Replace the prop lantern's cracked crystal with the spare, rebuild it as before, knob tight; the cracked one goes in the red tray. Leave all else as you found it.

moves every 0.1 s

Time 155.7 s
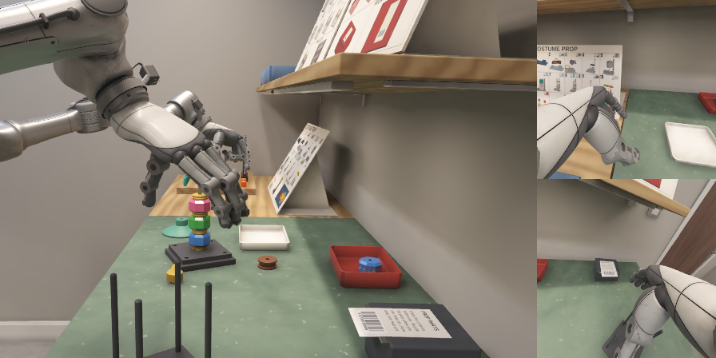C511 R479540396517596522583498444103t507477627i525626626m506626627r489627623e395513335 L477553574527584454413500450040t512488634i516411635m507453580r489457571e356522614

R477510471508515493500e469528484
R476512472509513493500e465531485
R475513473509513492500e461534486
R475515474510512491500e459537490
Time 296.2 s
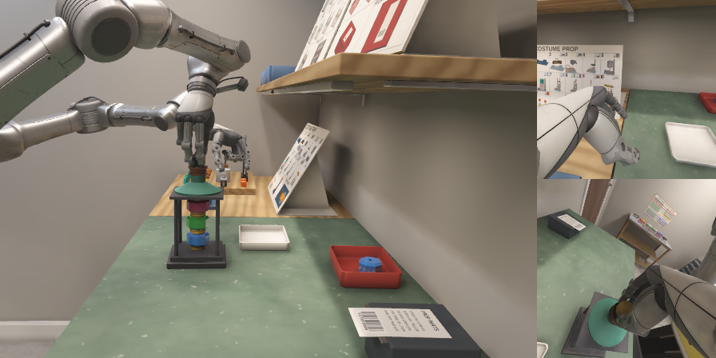C511 R465537492499600499485499401019t515531634i526566635m506568635r489546561e431475443 L477553575527584454413500450040t512488634i516411635m507453580r489457571e356522614

R499501498500503500500e500502505
R499501498500509500500e499501508
R499501499501513500500e499502509
R499501499501515500500e499502509
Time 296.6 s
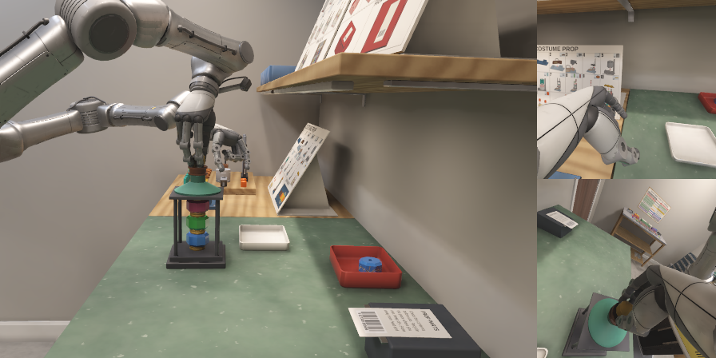C511 R465537492499600500475500403021t515529634i526566636m506569636r489546561e430474445 L477553575527584454413500450040t512488634i516411635m507453580r489457571e356522614

R499501498500512500500
hold
Rt505528490i498488496m500485493
hold
hold
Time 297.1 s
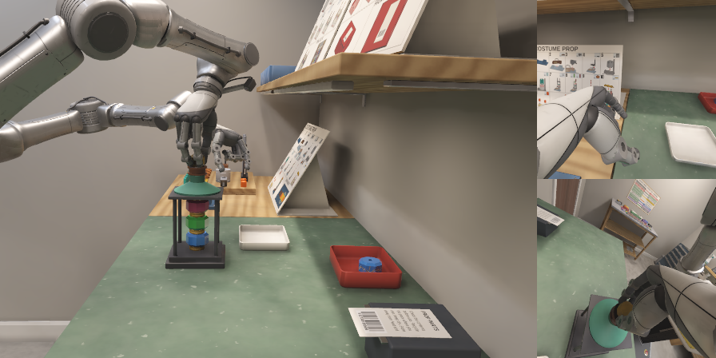C511 R465537492499600499465499406021t515529634i526565635m506569635r489546561e429474446 L477553575527584454413500450040t512488634i516411635m507453580r489457571e356522614

R499500499t502515496i498494498m500492497
R499499499t500500501i499500500m500500501
Rt500499500i499501500
Rm500501500
Rt500500499i500501499
Ri500501500m500501500
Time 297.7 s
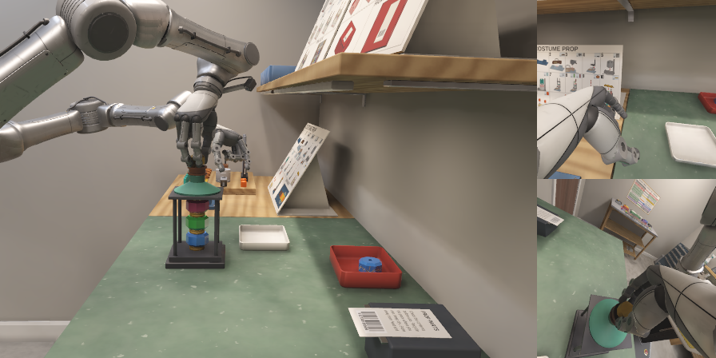C511 R465537492499600500465499406026t515527634i526567635m506571636r489546561e429474446 L477553575527584454413500450040t512488634i516411635m507453580r489457571e356522614

Rt499496500i500505500m500505500
R498498499t499493499i500512500m500509499r500498505e498500505
R499490499t499492500i500517500m500513499r500497507e491494510
R499480499t499492500i499514500m501511500r500497507e483488514
